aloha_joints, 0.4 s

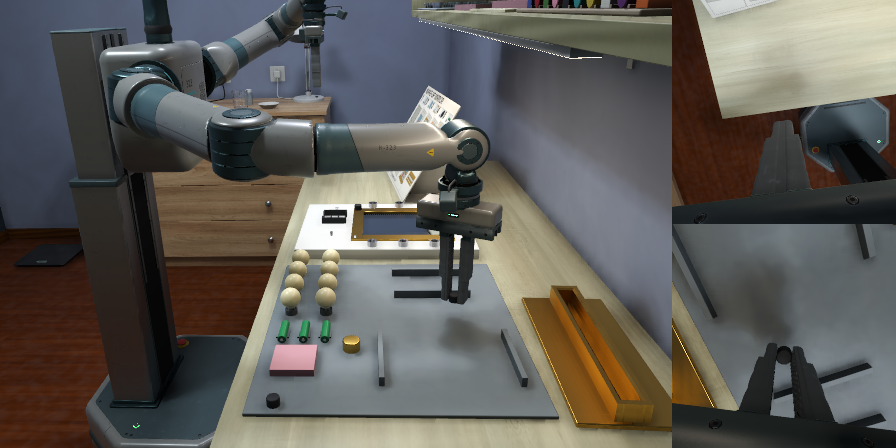R joints 83 52 -84 59 86 -89 -54, 702 -543 50, 0 1 -100, -88 48 0, 17. L joints 120 67 -86 128 -61 106 -114, 403 338 302, 0 0 -100, 0 -100 0, 0. Torso joints 635. Base. Camera 557 -1406 512, -6 93 -36, 100 5 -3
[2.095, 1.162, -1.509, 2.236, -1.061, 1.849, -1.983, 0.00, 1.455, 0.901, -1.458, 1.036, 1.503, -1.546, -0.936, 0.14, 0.635, 0.000, 0.000, 0.000]

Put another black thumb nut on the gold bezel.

[2.096, 1.161, -1.508, 2.234, -1.060, 1.851, -1.984, 0.00, 1.515, 0.837, -1.489, 1.184, 1.525, -1.590, -1.400, 0.07, 0.634, 0.000, 0.000, 0.000]
